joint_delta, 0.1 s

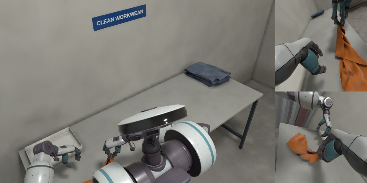R joints 43 46 -52 136 38 -61 23, 474 -2 1005, 14 18 -97, 62 75 23, 2, tips 20 43 153, 31 62 155, 6 70 155. L joints 40 42 -26 102 81 -82 -35, 607 204 961, -12 -8 -99, -35 94 -3, 46, tips 22 -25 153, 30 -91 154, 6 -92 154. Torso joints 551. Base. Camera -426 368 2176, 68 -45 -58, -58 -81 -4

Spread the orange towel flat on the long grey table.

R498504518511490502519498t504533487i497479490m500490495 L481506518517504521503501t500500501i500500500m500500500 B500500500
